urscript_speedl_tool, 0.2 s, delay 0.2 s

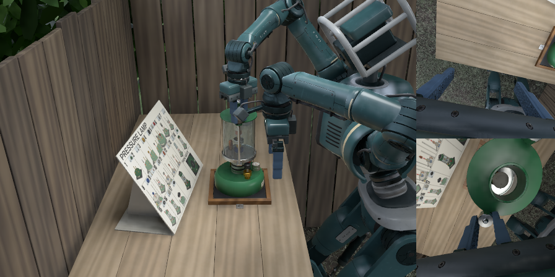R 71 582 1285, 0 100 0, 81 0 59, 25. L 138 550 956, 0 100 0, 4 0 100, 110. Base. Camera 881, -2 45 89, 100 4 0

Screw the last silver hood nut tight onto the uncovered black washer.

speedl(in_tool([0.002, 0.000, 0.002, -0.01, -0.01, -2.06]), a=5) # right
rq_move(162) # right
speedl(in_tool([0.000, 0.000, 0.000, 0.00, 0.00, 0.00]), a=5) # left
rq_move(0) # left
set_base([0.000, 0.000, 0.00])
